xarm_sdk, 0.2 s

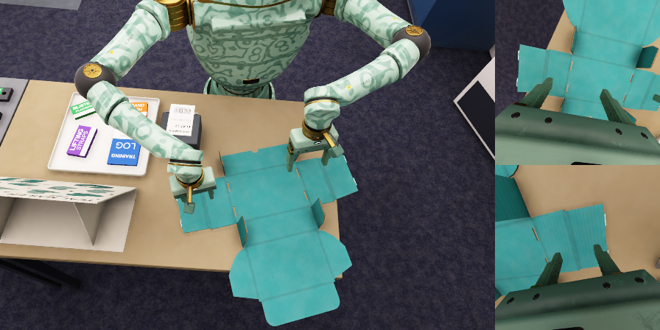R 585 -243 821, 3 8 -100, 6 -100 -8, 60. L 576 59 914, 22 -1 -98, 3 -100 1, 90. Base. Camera 970 -242 1745, -44 15 -88, 20 98 6
right.set_servo_cartesian([584.5, -243.2, 821.3, -175.5, -2.3, 3.4])
right.set_gripper_position(465)
left.set_servo_cartesian([575.8, 58.8, 914.5, 179.2, -12.6, 2.0])
left.set_gripper_position(698)
base.move(0.0, 0.0, 0.0)

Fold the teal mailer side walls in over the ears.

right.set_servo_cartesian([585.5, -276.6, 801.7, -175.2, -0.5, 3.3])
left.set_servo_cartesian([580.4, 38.4, 884.2, 180.0, -14.9, 1.7])
base.move(0.0, -0.1, 0.0)
